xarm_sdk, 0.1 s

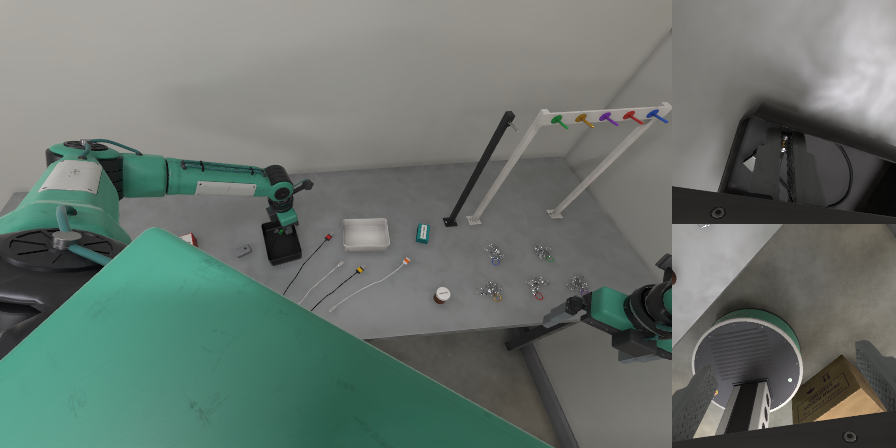R 440 -281 269, 0 1 -100, -1 -100 -1, 110. L 498 418 31, 0 0 -100, -56 -83 0, 7. Head 29 55. Camera 118 35 799, 50 28 -82, 48 -88 0
right.set_servo_cartesian([440.3, -281.5, 268.6, -179.6, -0.3, -0.4])
right.set_gripper_position(850)
left.set_servo_cartesian([497.6, 418.3, 30.7, -179.9, -0.1, -33.8])
left.set_gripper_position(52)
head.move(28.9, 55.1)

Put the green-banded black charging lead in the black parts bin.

right.set_servo_cartesian([440.2, -281.6, 268.6, -179.6, -0.3, -0.3])
left.set_servo_cartesian([497.8, 418.0, 30.8, -179.9, 0.0, -33.8])
left.set_gripper_position(0)
